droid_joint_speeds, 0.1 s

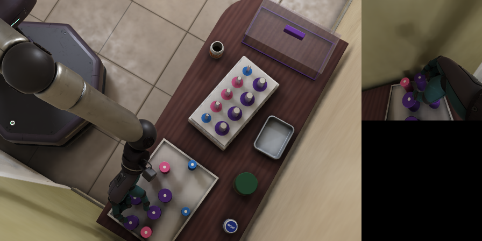R joints -8 69 10 73 95 -60 12, 714 -6 96, 68 -15 -72, -22 -98 0, 31, tips 15 15 124, 15 78 125, 6 44 74, -10 40 66, -21 39 59. Torso joints 789. Base. Camera 785 86 1463, -13 12 -98, 67 75 0

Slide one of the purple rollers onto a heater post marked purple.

[0.04, -0.03, -0.02, 0.07, -0.04, 0.04, 0.03, 0.68, 0.000, 0.000, 0.000, 0.000, 0.000, 0.000, 0.000, 0.000, 0.000, 0.000, 0.000, 0.000, 0.000, 0.000, 0.000, 0.000, 0.000, 0.000, 0.00]
